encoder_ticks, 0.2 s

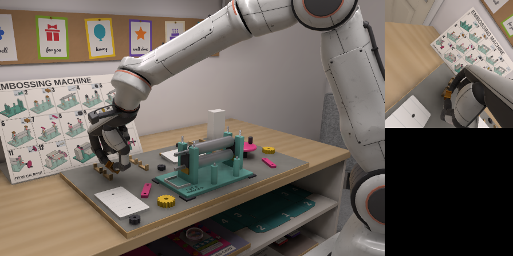R joints -28 17 101 -46 40 30, 651 244 54, 1 -18 -98, 99 16 -1, 7, tips 24 46 154, 25 85 156, 9 64 89, -14 60 80, -31 59 72. Torso joints 419. Base. Camera -160 634 415, 75 -61 -27, -63 -78 2
1725,2241,3199,1524,2504,2394,7,24,46,154,25,85,156,9,64,89,-14,60,80,-31,59,72,419,0,0,2048

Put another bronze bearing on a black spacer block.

1770,2229,3213,1730,2407,2224,0,25,52,152,27,78,154,9,64,90,-14,60,80,-30,59,72,419,0,0,2048
